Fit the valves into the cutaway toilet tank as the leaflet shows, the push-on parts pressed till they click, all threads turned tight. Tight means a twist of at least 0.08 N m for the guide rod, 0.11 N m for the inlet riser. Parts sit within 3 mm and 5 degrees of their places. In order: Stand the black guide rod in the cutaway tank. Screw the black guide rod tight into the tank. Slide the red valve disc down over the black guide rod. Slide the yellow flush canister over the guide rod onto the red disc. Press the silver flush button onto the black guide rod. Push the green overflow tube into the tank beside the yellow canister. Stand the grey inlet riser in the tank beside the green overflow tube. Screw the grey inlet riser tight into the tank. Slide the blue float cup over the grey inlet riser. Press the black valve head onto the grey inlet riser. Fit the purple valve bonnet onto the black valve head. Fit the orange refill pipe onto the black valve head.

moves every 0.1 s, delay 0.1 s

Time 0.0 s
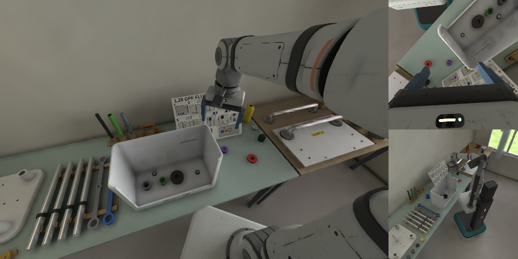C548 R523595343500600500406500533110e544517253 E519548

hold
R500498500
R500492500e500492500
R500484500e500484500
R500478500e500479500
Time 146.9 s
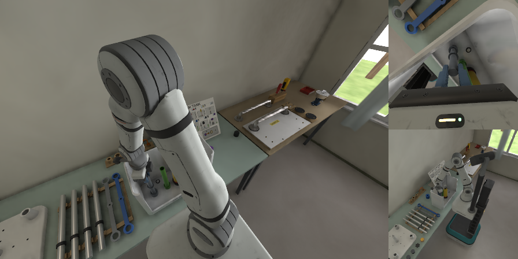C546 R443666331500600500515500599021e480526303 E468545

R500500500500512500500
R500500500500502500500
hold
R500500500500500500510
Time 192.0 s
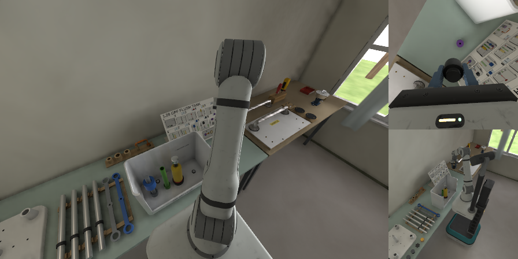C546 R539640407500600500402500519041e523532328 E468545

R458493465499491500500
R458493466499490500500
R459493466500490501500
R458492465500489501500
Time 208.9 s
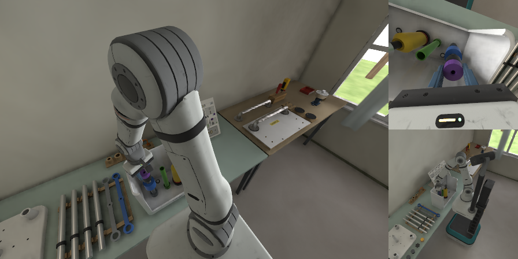C546 R442657332499600500440500420041e487523298 E468545

R501511500
R501513500
R501514500
R501514500
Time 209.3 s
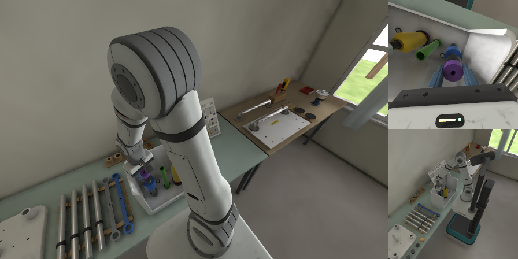C545 R442657332499600500440500420040e486523299 E468545

hold
hold
R501508500
R501503500
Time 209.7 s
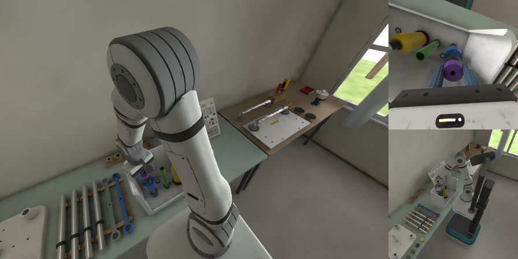C546 R442657332499600500440500420040e487523298 E468545

R501500500
R500498500
hold
hold
hold
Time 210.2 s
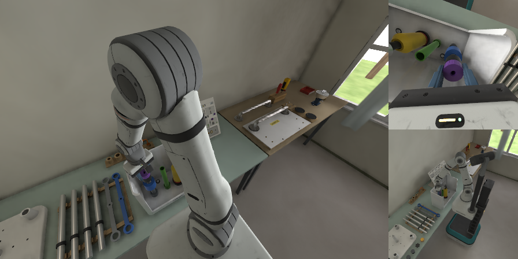C546 R443657331500600500440500420040e487523298 E468545

R501498500500500500515
R501497500
R500488500
R499478501500499500492
R497466506501494501500
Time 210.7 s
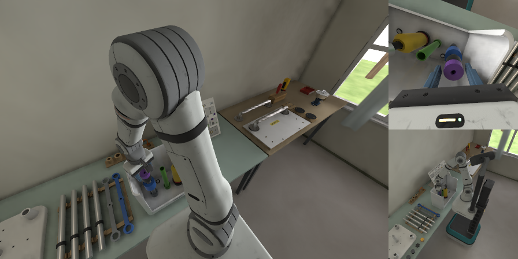C546 R443655332500600500440500420055e489522297 E468545

R494460515502489501500
R487470530502488501500
R480486544502489501500
R476497552502489501500
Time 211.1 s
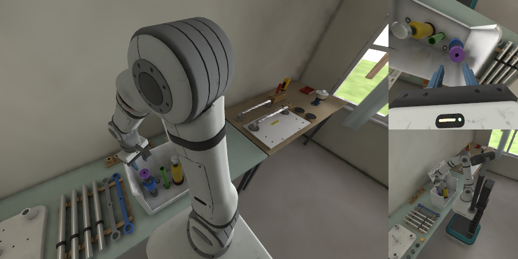C545 R439641339498600502450501413042e495520293 E468545

R476500554502489501500
R477500553502489501500
R476500553503489501500
R476501553504488501500
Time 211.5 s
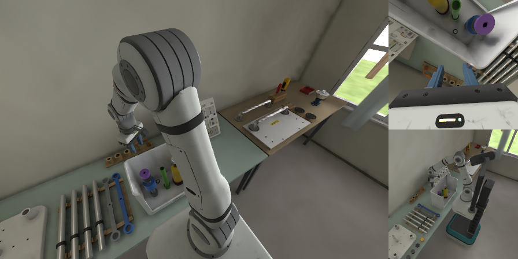C546 R429640364496600504467503406042e483527309 E468545

R477503552504487500500
R477508551504485500500
R477513551504484500500
R479520548504483500500
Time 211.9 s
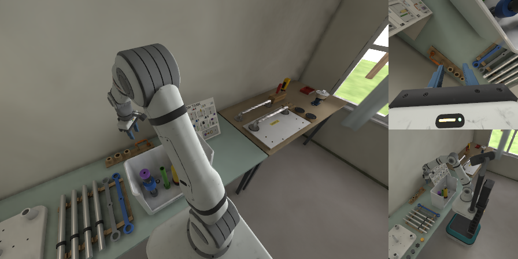C546 R421641383495600508484507402042e477534319 E468545

R481526544504481500500
R483532538504481500500
R485537532505481500500
R488543526505481500500
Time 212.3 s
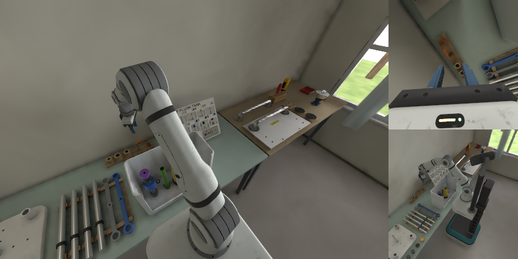C546 R413652402493599511511511401042e468547333 E468545

R491547520505481499500
R493551514505482499500
R495550509504483499500
R498541505503487499500
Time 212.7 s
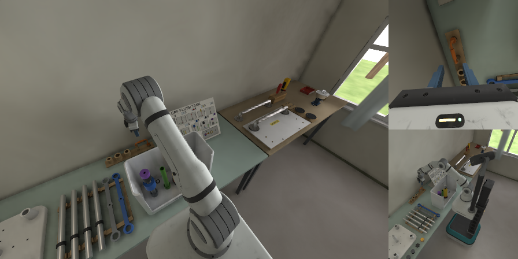C546 R409674412491598515540518410042e461563344 E468545

R500529502503491500500
R500514500502495500500
R500504499
hold
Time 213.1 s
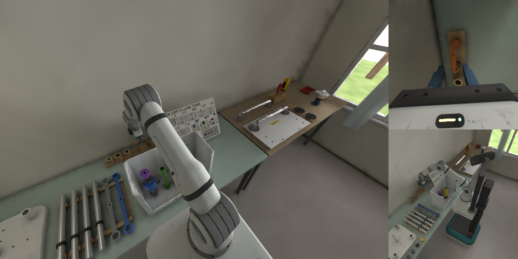C546 R408685413490598517551520416042e459567346 E468545

hold
hold
hold
R500507501
R499515503
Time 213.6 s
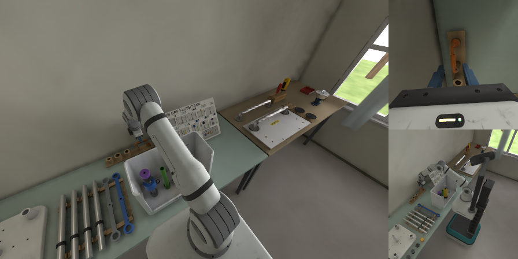C546 R408686413490598517551520416042e459568346 E468545

R498520504
R498521504
R499520503500499501500
R499517503
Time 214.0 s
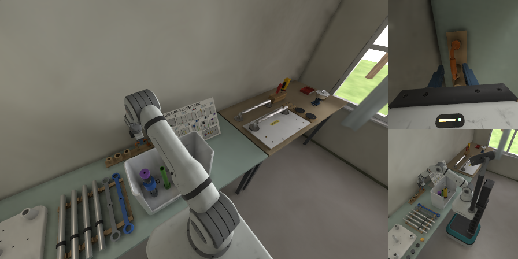C546 R408694414490598517551520416042e457573349 E468545

R499510502
hold
hold
R501500500500500500460
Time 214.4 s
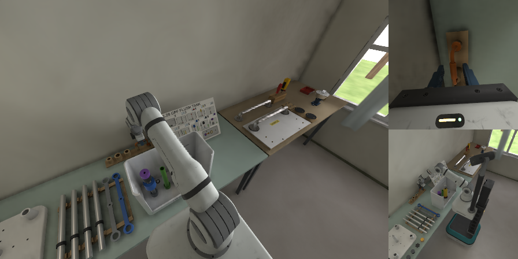C546 R407697415489598517551520416042e456577350 E468545

R500500500500500500460
R500500500500500500460
R500499499500500500462
hold
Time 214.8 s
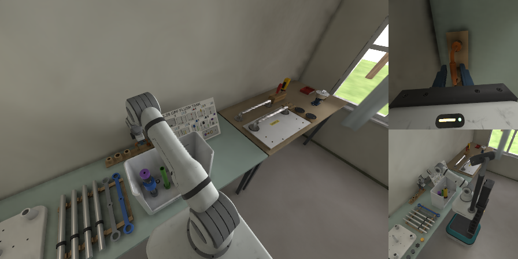C546 R407697415489598517551520416024e456577350 E468545

hold
R500500500
hold
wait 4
R500491500
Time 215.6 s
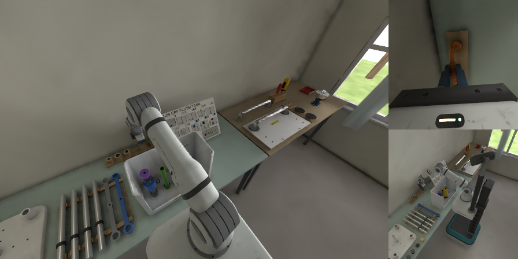C546 R407697415489598517551520416012e456576350 E468545

R500479500
R501464499
R501455498500501500500
R502448496500502500500
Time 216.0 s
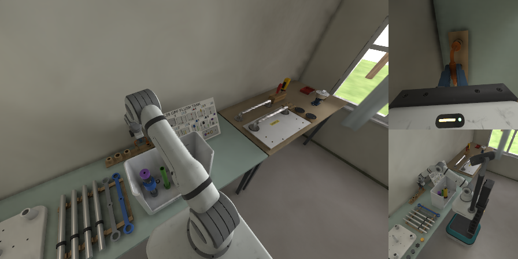C546 R407689415489598517551520416012e458571348 E468545

R504447493
R507447489500501499500
R509449485
R512451480500502500500
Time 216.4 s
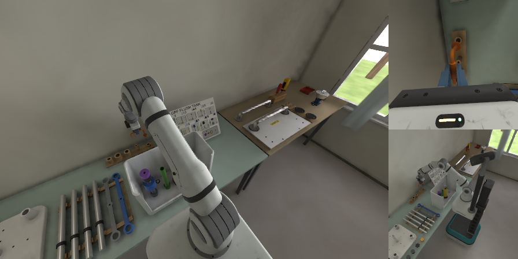C546 R409667412490598517549520415012e463557341 E468545

R515453476
R517457472
R519461468
R521465465499501500500
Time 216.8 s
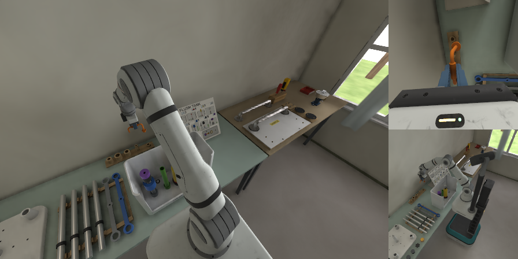C546 R415647402490598518548521415012e472542329 E468545

R522469462
R524473459
R525477457
R526480456
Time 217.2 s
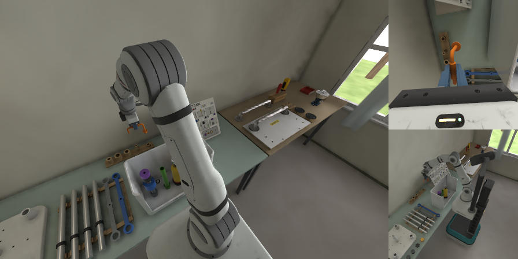C546 R424633386490598518547521414012e483529314 E468545

R526482456500499499500
R526483455
R526484455499498500500
R526485455499498500500
